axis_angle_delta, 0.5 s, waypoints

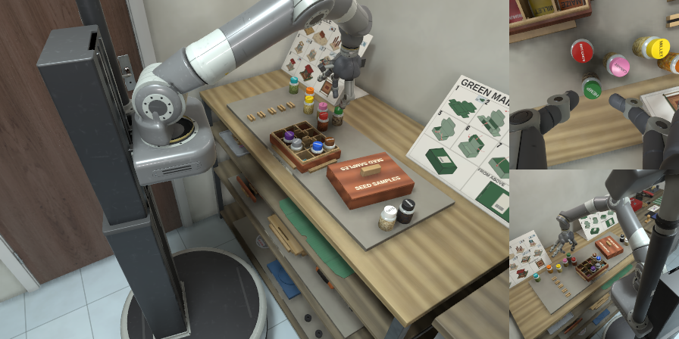R 669 229 978, -1 10 -99, 5 99 10, 42, tips 0 -34 175, 30 122 159, 0 32 178, -30 125 157. Base. Camera 81 -791 1633, 19 73 -65, 96 -27 -3

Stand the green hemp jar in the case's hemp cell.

position: 0.7 0.4 -0.4; rotation: 0.09 -0.78 0.62 0.8; gripper: 4.2; thumb: 0.0 -0.1 0.0; index: 0.0 0.4 -0.4; middle: 0.0 0.0 0.0; ring: 0.0 0.0 0.0
base: 0.0 0.0 0.0
